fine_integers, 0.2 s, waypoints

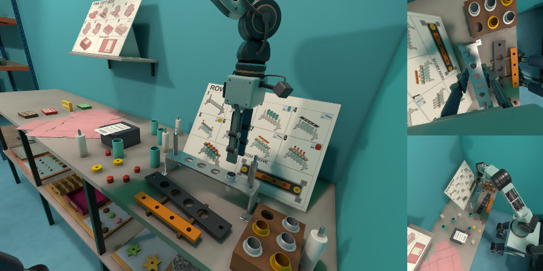R 486 -315 959, 1 -1 -100, -100 1 -1, 39. Base. Camera 89 -453 1165, 79 48 -39, 54 -83 8
48612,-31478,95915,-22063,22309,-179,3871,0,0,0

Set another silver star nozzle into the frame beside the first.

45798,-33611,98385,-22074,22307,-114,3871,6,7,2
